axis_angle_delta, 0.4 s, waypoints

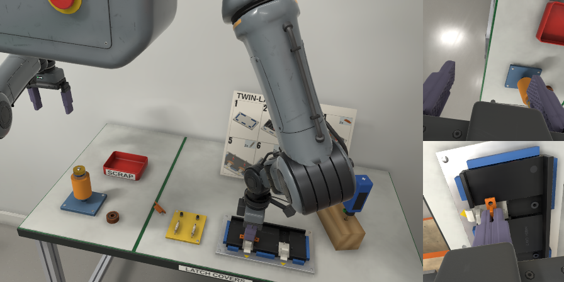R 190 -346 852, 0 0 -100, 100 0 0, 3. L 360 308 1049, 0 -6 -100, -1 -100 6, 94. Base. Camera -504 -308 1614, 82 11 -56, 19 -98 8

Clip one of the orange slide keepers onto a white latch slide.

right position: 0.0 0.1 -0.6; gripper: 0.0
left position: 0.0 0.0 0.0; rotation: -0.98 0.17 0.05 0.1
base: 0.0 0.0 0.0
